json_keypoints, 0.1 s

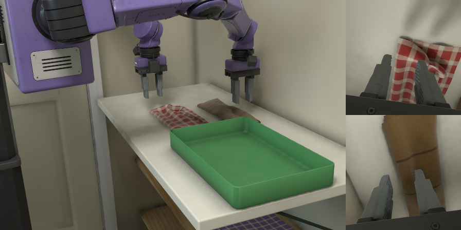R 609 -93 63, 0 0 -100, -99 14 0, 34. L 403 117 70, 0 0 -100, 99 -13 1, 36. Base. Camera -156 -1108 426, 43 85 -31, 88 -47 -5
{"right": {"points": [608.7, -93.5, 183.2, 635.4, -97.1, 63.2, 581.8, -89.6, 63.2]}, "left": {"points": [402.0, 117.6, 190.0, 430.1, 113.6, 70.1, 375.1, 120.9, 69.9]}, "base": [0.0, 0.0, 0.000]}

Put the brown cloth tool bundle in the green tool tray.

{"right": {"points": [608.6, -93.5, 171.0, 635.5, -97.1, 51.1, 581.9, -89.6, 51.0]}, "left": {"points": [402.6, 117.9, 190.0, 430.5, 113.9, 70.1, 375.4, 121.1, 69.9]}, "base": [0.1, 0.0, 0.000]}
